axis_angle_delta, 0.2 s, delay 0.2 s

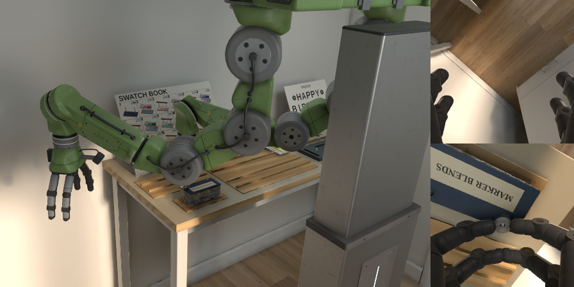R 448 138 51, 6 3 -100, -46 89 0, 13, tips 18 -14 131, 18 16 130, -18 5 130, -18 -6 129. L 381 510 144, 0 0 -100, -72 69 0, 126, tips 18 72 147, 18 -72 147, -18 -71 147, -18 71 147. Base. Camera -583 791 711, 74 -55 -39, -59 -81 4

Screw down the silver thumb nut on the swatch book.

right position: 0.1 -0.3 -0.1; rotation: -0.01 0.01 -1.00 14.8; gripper: 1.7; thumb: 0.0 -0.2 0.0; index: 0.0 0.2 0.0; middle: 0.0 0.1 0.0; ring: 0.0 -0.1 0.0
left position: 0.0 0.0 0.0; thumb: 0.0 0.0 0.0; index: 0.0 0.0 0.0; middle: 0.0 0.0 0.0; ring: 0.0 0.0 0.0
base: 0.0 0.0 0.0
